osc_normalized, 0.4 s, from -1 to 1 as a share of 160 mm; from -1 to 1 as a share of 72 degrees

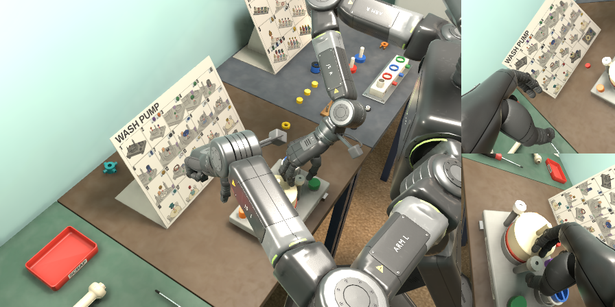R 279 2 947, 0 -1 -100, 83 56 0, 35, tips 15 22 124, 24 72 125, 6 72 125, -10 42 59, -22 41 54. L 421 250 1142, 0 0 -100, -77 64 0, 62, tips 15 -8 124, 24 -85 125, 7 -85 125, -10 -41 66, -22 -39 60. Base. Camera 170 861 1927, 23 -65 -72, -94 -34 1

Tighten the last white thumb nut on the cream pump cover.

[-0.001, 0.002, -0.001, 0.004, -0.001, 0.624, 0.31, -0.001, 0.008, -0.003, -0.002, -0.007, 0.001, 0.000, 0.000, 0.000, 0.000, -0.001, 0.018, 0.005, -0.012, 0.025, -0.002, 0.002, 0.000, 0.000, 0.000, 0.000, -0.30, 0.000, 0.000, 0.000, 0.000, 0.000, 0.000, 0.000, 0.000, 0.000, 0.000, 0.000, 0.000, 0.000, 0.000, 0.000, 0.000, 0.000, 0.000]
